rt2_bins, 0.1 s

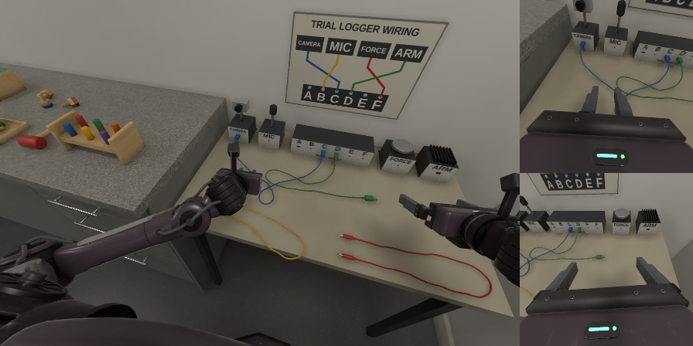R 505 -254 198, 82 14 -55, 17 -99 1, 110. L 535 195 120, 83 10 -55, 12 -99 0, 29. Base. Head 17 47. Camera 122 27 596, 65 20 -73, 30 -95 0

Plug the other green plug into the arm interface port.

0 129 128 127 128 128 128 0 129 128 127 128 128 128 188 128 128 128 128 128
